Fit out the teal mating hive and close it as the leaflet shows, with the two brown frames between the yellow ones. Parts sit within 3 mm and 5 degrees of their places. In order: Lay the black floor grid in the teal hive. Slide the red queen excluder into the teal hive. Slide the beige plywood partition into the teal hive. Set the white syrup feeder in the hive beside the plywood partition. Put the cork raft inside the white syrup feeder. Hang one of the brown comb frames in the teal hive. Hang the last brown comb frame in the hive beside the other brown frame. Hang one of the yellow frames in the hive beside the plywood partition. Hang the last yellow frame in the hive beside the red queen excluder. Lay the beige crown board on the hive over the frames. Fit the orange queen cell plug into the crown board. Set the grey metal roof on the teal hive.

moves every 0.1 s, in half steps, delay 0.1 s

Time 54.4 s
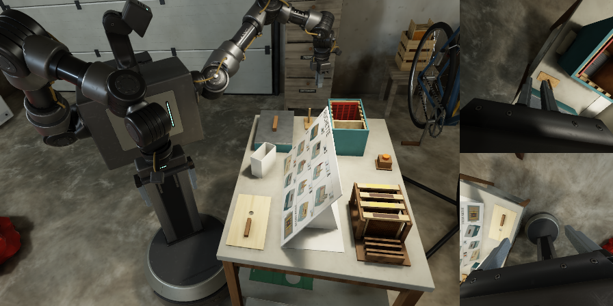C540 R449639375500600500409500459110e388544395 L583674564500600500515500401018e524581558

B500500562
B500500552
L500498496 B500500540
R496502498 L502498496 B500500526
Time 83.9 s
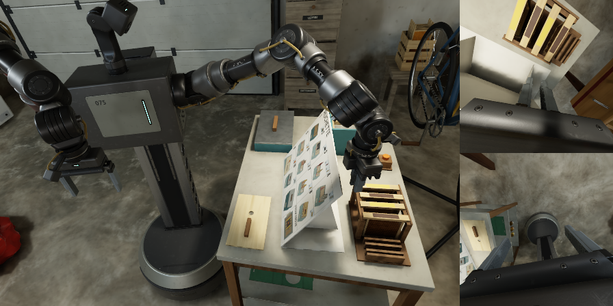C540 R394639382500600500400500497110e345544424 L570663389500600500507500400016e533579441

L513500505500504500511
L529504511500508500500
L550514521500514500500
L565524526500522500500
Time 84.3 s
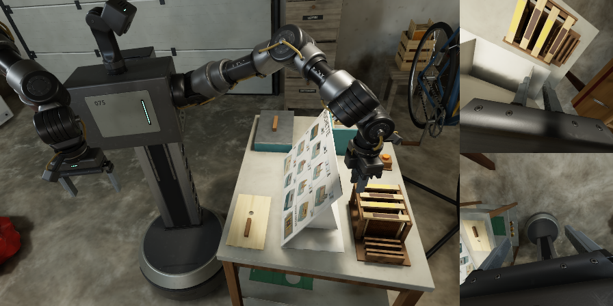C540 R394639382500600500400500497110e345544424 L572663390500600500505500400027e533579440

L579538533500526500500
L585548532500526500500
L577552531500522498500
L567546526500518498500
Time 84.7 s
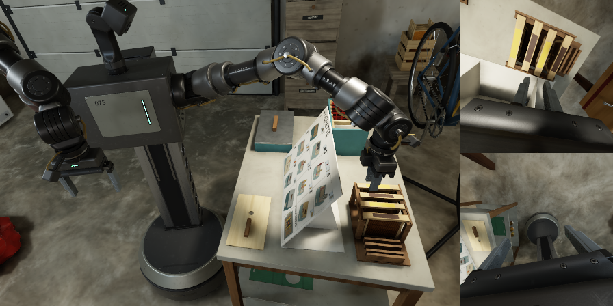C540 R394639382500600500400500497110e345544424 L586669395499600500490500401027e535587438

L548534520500512498500
L532522515
L515510507
hold
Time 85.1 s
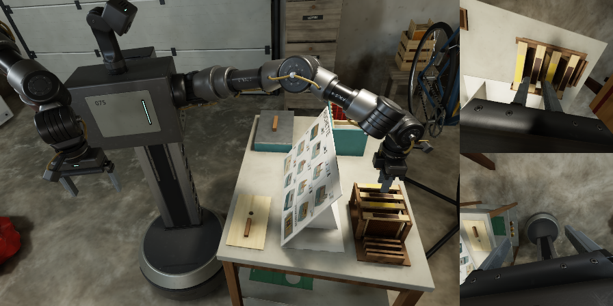C540 R394639382500600500400500497110e345544424 L596676400500600500481500402027e537596436

hold
hold
hold
L500516500
L500532500
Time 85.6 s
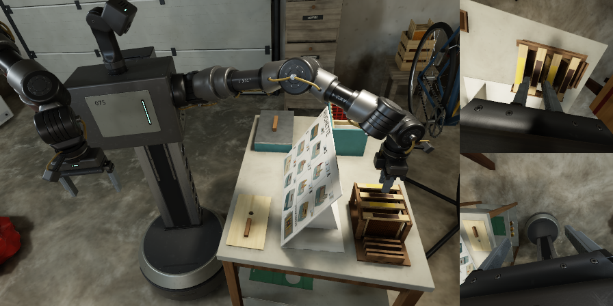C540 R394639382500600500400500497110e345544424 L597677400500600500481500402027e538596436

L500546500
L500546500
L500540500
L500530500
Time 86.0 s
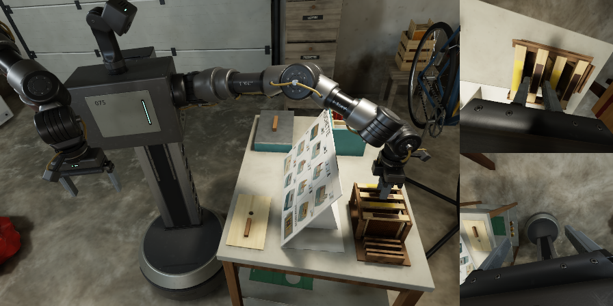C540 R394639382500600500400500497110e345544424 L597685400500600500481500402027e539600436

L498516500
L498506500
hold
L500500500
hold
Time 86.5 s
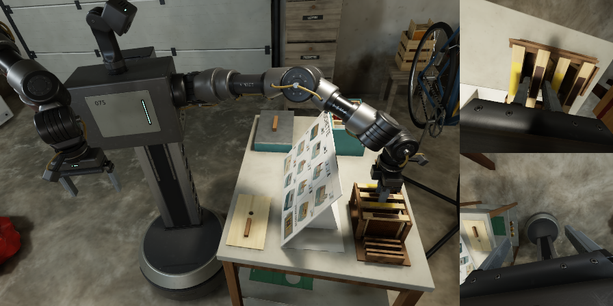C540 R394639382500600500400500497110e345544424 L597688400500600500481500402027e539603436

hold
hold
L500498500500500500473
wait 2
L498500500
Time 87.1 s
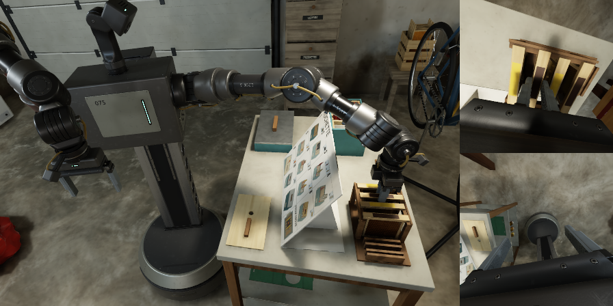C540 R394639382500600500400500497110e345544424 L597688400500600500481500402019e539603436

L498492500
L500476500
L500450500
L500424500
L498402500
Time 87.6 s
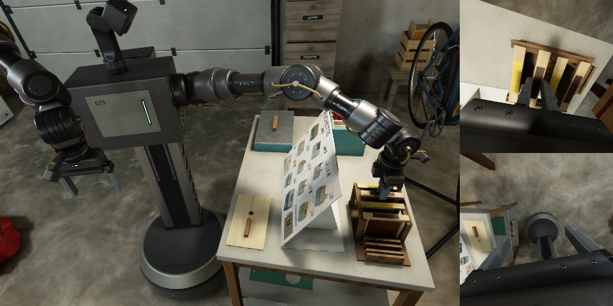C540 R394639382500600500400500497110e345544424 L597684400500600500481500402019e539600436

L498390502
L500396516
L502416542
L505444574
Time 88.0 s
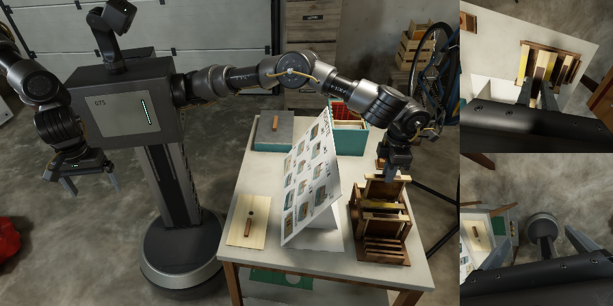C540 R394639382500600500400500497110e345544424 L597665400500600500481500402019e536590436

L508466602
L509482620e523460596
L508488624
L506488624
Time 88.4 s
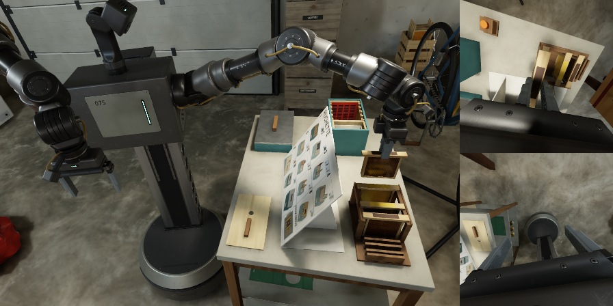C540 R394639382500600500400500497110e345544424 L598657417500600499481500402019e538580450

L506488622
L508486622
L508488624502502500500
L508488624
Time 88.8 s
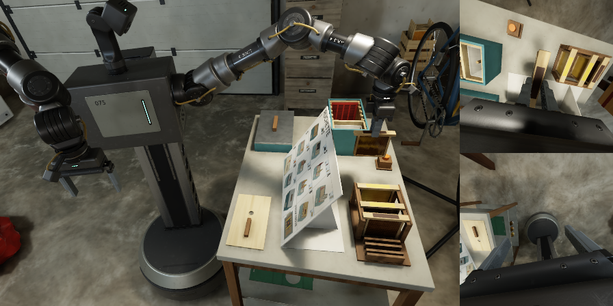C540 R394639382500600500400500497110e345544424 L600655441500600500481500402019e540575470

L508490624
L508490624
L508494622
L508496622
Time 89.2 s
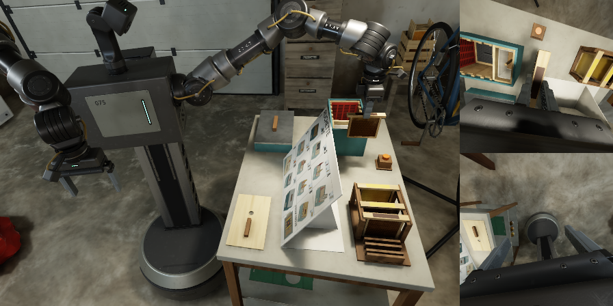C540 R394639382500600500400500497110e345544424 L601653464500600500480500402019e539572487

L508496622
L510496622
L510498622
L509500614
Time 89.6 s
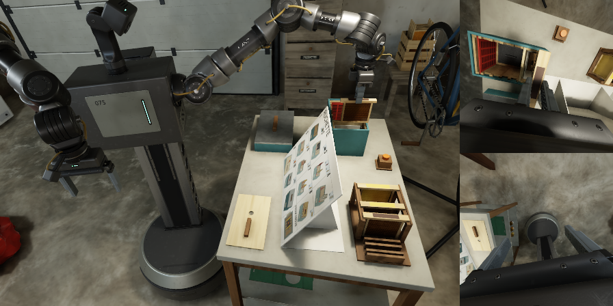C540 R394639382500600500400500497110e345544424 L602652488500600500480500402019e537572499

L506504602500500500500
L504510580
L503518550
L502520522
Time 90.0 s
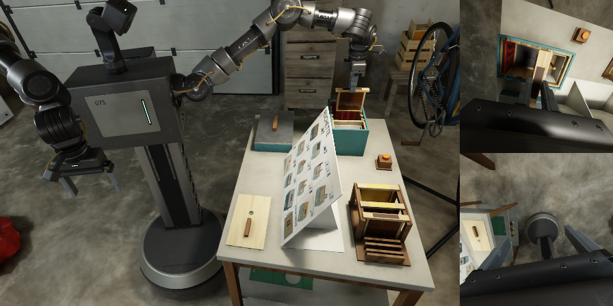C540 R394639382500600500400500497110e345544424 L604653508500600499480499402019e537574506

L501512506
hold
hold
hold
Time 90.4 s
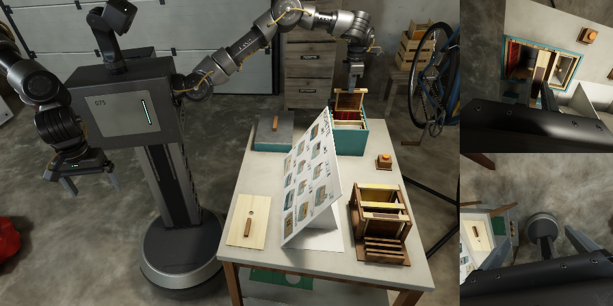C540 R394639382500600500400500497110e345544424 L604656511500600500480500402019e537576507

hold
hold
L500514500
L500532500
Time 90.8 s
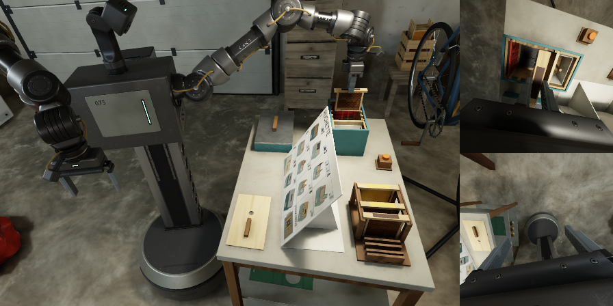C540 R394639382500600500400500497110e345544424 L604656511500600500480500402019e537575507

L498556500
L500572502
L500580502
L500578500
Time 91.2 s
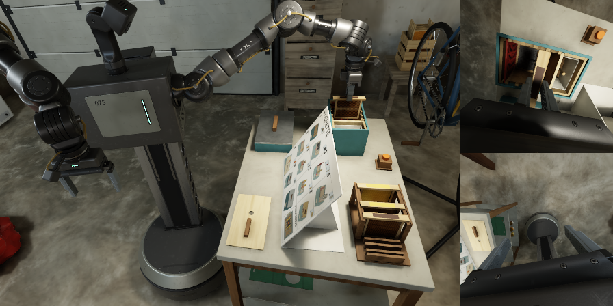C540 R394639382500600500400500497110e345544424 L604667511500600500480500402019e539580510

L500562500
L498540500
L498518500
hold
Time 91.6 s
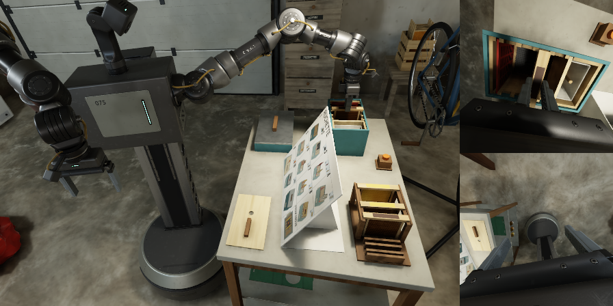C540 R394639382500600500400500497110e345544424 L604678511500600500480500402019e541587513

hold
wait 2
L500506500
L500512500
L500518498
